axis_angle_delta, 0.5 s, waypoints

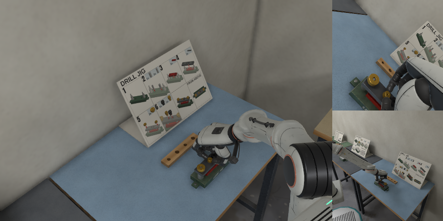R 589 -117 62, 7 -7 -100, 87 49 3, 5, tips 25 47 154, 26 83 156, 9 64 89, -14 60 80, -31 59 72. Base. Camera -98 388 1082, 67 -32 -67, -47 -88 -4

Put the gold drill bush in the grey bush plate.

position: 0.0 0.0 0.0; gripper: 1.1; thumb: 0.0 -0.4 0.0; index: -0.1 0.6 0.0; middle: 0.0 -0.1 0.3; ring: 0.0 -0.1 0.2; little: 0.0 -0.1 0.2
base: 0.0 0.0 0.0
